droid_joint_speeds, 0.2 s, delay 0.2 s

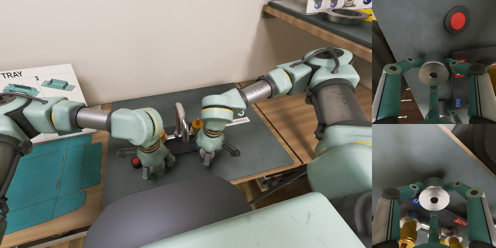R joints 93 41 -109 137 -128 91 155, 336 -163 939, -1 0 -100, -8 100 0, 49, tips 0 -32 146, 28 17 146, -28 16 146. L joints 86 17 -99 127 112 -102 -16, 335 26 939, 0 0 -100, 93 37 0, 49, tips 0 32 146, 29 -17 146, -28 -16 146. Torso joints 416. Base. Head -14 51. Camera 101 -20 1446, 61 -16 -78, -25 -97 0

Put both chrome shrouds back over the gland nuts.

[0.43, -0.04, 0.17, -0.52, 0.55, 0.22, -0.67, 0.76, 0.000, 0.000, 0.000, 0.000, 0.000, 0.000, 0.000, 0.000, 0.000, 0.55, -0.02, 0.01, -0.47, 0.53, 0.14, 0.76, 0.76, 0.000, 0.000, 0.000, 0.000, 0.000, 0.000, 0.000, 0.000, 0.000, -0.005, 0.000, 0.000, 0.00, 0.00, 0.00]
